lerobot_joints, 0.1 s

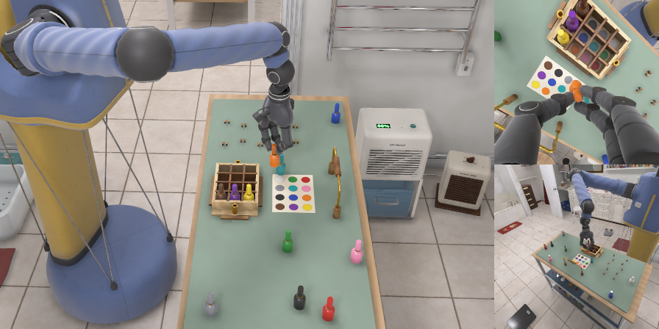R joints 115 27 -117 106 -69 18 26, 745 -96 167, -2 2 -100, -77 64 3, 2, tips 0 -15 176, 15 14 179, -15 6 176. Torso joints 690. Base. Camera 1113 -1448 1309, -24 71 -66, 95 32 0
{"j1.pos": 114.6, "j2.pos": 27.1, "j3.pos": -116.9, "j4.pos": 105.5, "j5.pos": -68.8, "j6.pos": 17.9, "j7.pos": 26.2, "grip.pos": 1, "thumb_x.pos": 0.0, "thumb_y.pos": -14.5, "thumb_z.pos": 175.9, "index_x.pos": 15.2, "index_y.pos": 14.0, "index_z.pos": 178.6, "middle_x.pos": -15.2, "middle_y.pos": 6.3, "middle_z.pos": 175.8, "t1.pos": 690.5, "forward.pos": 0.0, "left.pos": 0.0, "turn_left.pos": 0.0}

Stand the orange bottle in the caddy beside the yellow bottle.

{"j1.pos": 114.8, "j2.pos": 31.7, "j3.pos": -117.6, "j4.pos": 109.9, "j5.pos": -69.4, "j6.pos": 17.2, "j7.pos": 25.6, "grip.pos": 0, "thumb_x.pos": 0.0, "thumb_y.pos": -8.7, "thumb_z.pos": 173.8, "index_x.pos": 15.2, "index_y.pos": 4.4, "index_z.pos": 175.2, "middle_x.pos": -15.2, "middle_y.pos": 6.3, "middle_z.pos": 175.9, "t1.pos": 690.9, "forward.pos": 0.0, "left.pos": 0.0, "turn_left.pos": 0.0}
